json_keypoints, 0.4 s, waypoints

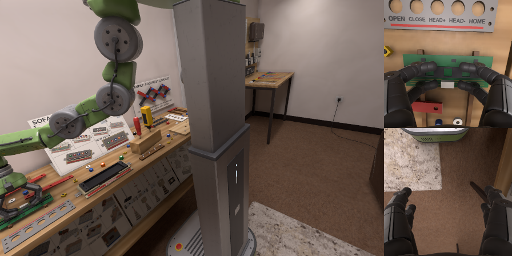R 68 -424 624, -1 0 -100, 100 -1 -1, 126, tips 18 -74 147, 18 74 147, -18 74 147, -18 -74 147. L 431 574 835, -21 0 -98, -1 100 0, 34, tips 18 25 131, 18 -25 131, -18 -25 131, -18 25 131. Base. Camera -380 509 1330, 60 -68 -43, -78 -62 -9
{"right": {"points": [68.5, -423.9, 744.2, -5.3, -423.8, 624.6, 140.8, -424.7, 623.8], "thumb": [18.4, -73.9, 146.7], "index": [18.4, 73.7, 146.7], "middle": [-18.4, 73.7, 146.7], "ring": [-18.4, -73.7, 146.7]}, "left": {"points": [456.0, 573.8, 952.4, 430.9, 601.0, 835.1, 431.4, 546.7, 834.9], "thumb": [18.4, 24.9, 130.7], "index": [18.4, -25.4, 131.0], "middle": [-18.4, -24.7, 131.0], "ring": [-18.4, 25.0, 130.8]}, "base": [0.0, 0.0, 0.000]}

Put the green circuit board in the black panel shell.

{"right": {"points": [68.7, -424.1, 743.9, -5.1, -423.4, 624.3, 141.0, -426.0, 623.4], "index": [18.4, 73.6, 146.7], "middle": [-18.4, 73.6, 146.7], "ring": [-18.4, -73.6, 146.7]}, "left": {"points": [456.2, 573.8, 952.4, 430.9, 596.5, 835.1, 431.4, 551.3, 835.0], "thumb": [18.4, 20.7, 129.8], "index": [18.4, -18.9, 129.0], "middle": [-18.4, -18.2, 129.0], "ring": [-18.4, 18.5, 128.9]}, "base": [0.0, -0.2, 0.000]}
